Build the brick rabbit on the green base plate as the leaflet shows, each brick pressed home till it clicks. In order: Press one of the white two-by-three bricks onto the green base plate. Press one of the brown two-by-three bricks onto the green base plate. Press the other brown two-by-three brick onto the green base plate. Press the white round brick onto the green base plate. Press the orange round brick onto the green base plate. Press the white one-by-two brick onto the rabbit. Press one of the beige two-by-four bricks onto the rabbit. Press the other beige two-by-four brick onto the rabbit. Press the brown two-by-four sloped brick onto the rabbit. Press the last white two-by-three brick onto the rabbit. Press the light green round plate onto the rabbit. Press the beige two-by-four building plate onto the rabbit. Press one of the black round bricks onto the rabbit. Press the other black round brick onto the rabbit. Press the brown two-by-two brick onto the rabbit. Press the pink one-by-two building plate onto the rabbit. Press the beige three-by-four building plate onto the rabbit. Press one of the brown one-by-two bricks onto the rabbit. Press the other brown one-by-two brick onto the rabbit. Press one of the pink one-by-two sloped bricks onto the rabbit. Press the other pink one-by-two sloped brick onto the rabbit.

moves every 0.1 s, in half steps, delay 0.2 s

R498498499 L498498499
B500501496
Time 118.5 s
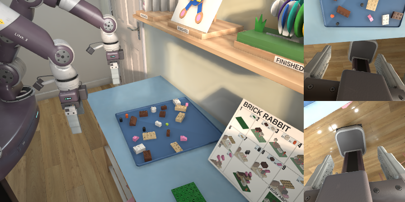C532 R437610397500600500519500402094e389510371 L455609478500600500519500402094e396519464

B501504487
B502507475
B502510462
B503513451
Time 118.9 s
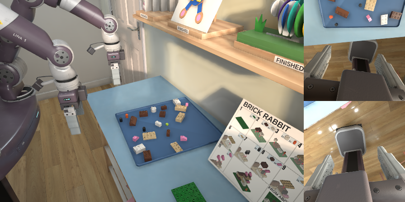C532 R437610396500600500516500401094e388510371 L457609476500600500516500401094e397519464

B504516442
B504518434
B504520428
B505521425
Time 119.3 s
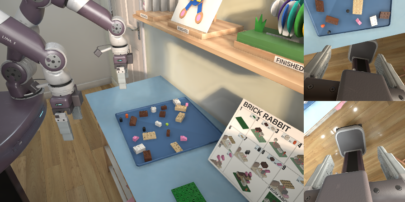C532 R435610389500600500500500400094e384510372 L467609464500600500501500400094e405519463

B505520425
B505520427
B505519430
B504517436
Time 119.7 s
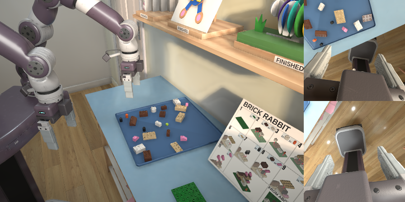C532 R429610379500600500478500402094e376510374 L478609446500600500478500402094e417519458

B503515445
B503513454
B502510465
B501506478
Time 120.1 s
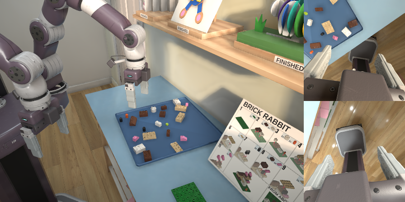C532 R424610372500600500460500408094e370510378 L484609429500600500461500408094e427519451

B501502490
B500502492
B498505484
B497509471
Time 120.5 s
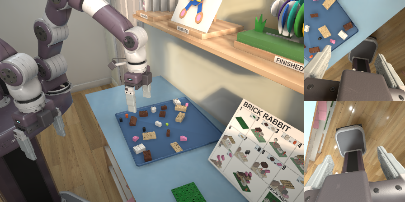C532 R422610370500600500455500411094e368510379 L485609423500600500455500411094e430519448

B496513459
B495517448
B494520439
B494521432
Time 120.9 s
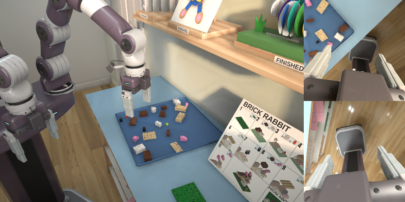C532 R416610369500600500446500416094e364510382 L484609415500600500446500416094e432519446

B493522427
B493524425
B493524425
B494523427
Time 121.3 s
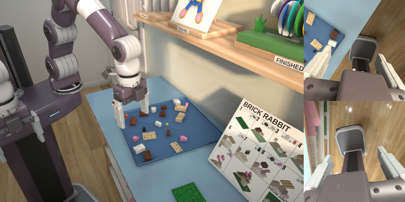C532 R404610367500600500430500429094e356510391 L480609399500600500430500429094e435519440

B494521431
B494519438
B495517447
B496514457
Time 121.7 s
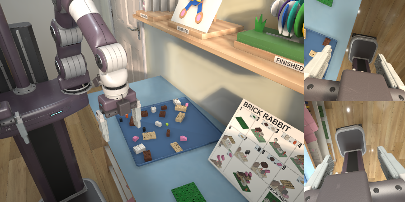C532 R392610369500600500416500446094e350510403 L473609383500600500416500446094e438519433

B497510469
B498505482
hold
hold
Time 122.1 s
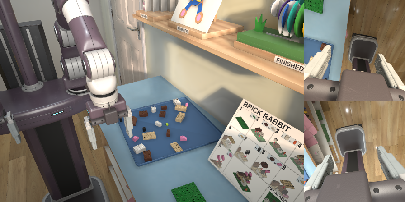C532 R385610371500600500410500456094e347510410 L468609375500600500410500456094e439519428

hold
hold
hold
R500500503 L500500503
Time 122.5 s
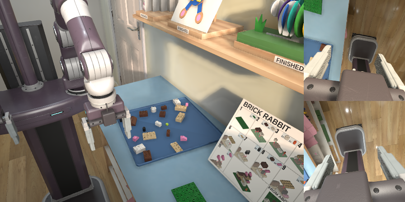C532 R385610371500600500410500456094e347510411 L467609375500600500410500456094e439519428

R499512502e500514500 L499512502e500514500
R497528500e500530500 L497528500e500530500
R499542502e501540498 L499540502e500542500
R499548502e503544497 L499546502e501544498
